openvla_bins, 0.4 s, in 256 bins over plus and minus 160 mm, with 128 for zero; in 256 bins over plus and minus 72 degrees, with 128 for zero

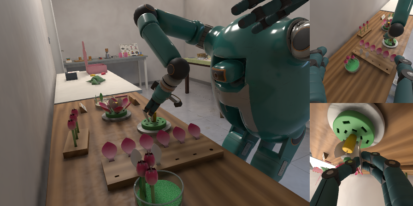R -17 28 826, -40 59 70, -44 55 -71, 0, tips 0 -8 146, 12 7 147, -12 6 147. L 175 -145 365, -73 39 57, 55 -16 82, 126, tips 0 75 145, 12 -74 147, -12 -74 147. Base. Camera 1159, -6 -95 -31

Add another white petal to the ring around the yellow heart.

125 131 132 128 124 127 1 128 128 128 128 128 128 128 128 128 128 128 128 128 128 128 255 128 128 128 128 128 128 128 128 128 128 128 128
